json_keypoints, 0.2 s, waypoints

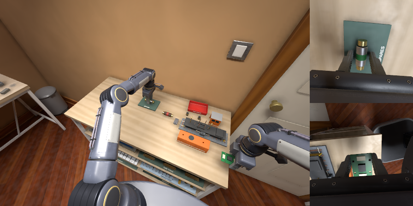R 325 -258 117, 0 0 -100, -98 19 0, 45. L 676 218 30, 0 0 -100, -98 17 0, 37. Base. Camera 51 19 683, 67 17 -72, 25 -97 0
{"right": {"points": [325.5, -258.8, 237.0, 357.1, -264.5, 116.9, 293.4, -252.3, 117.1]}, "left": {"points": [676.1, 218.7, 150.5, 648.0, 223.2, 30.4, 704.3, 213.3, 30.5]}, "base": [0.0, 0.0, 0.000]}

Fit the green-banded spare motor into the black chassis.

{"right": {"points": [325.5, -259.0, 237.2, 353.1, -263.9, 117.1, 297.5, -253.2, 117.2]}, "left": {"points": [675.9, 218.8, 150.4, 666.2, 220.1, 30.4, 686.0, 216.6, 30.4]}, "base": [-0.1, 0.0, 0.000]}
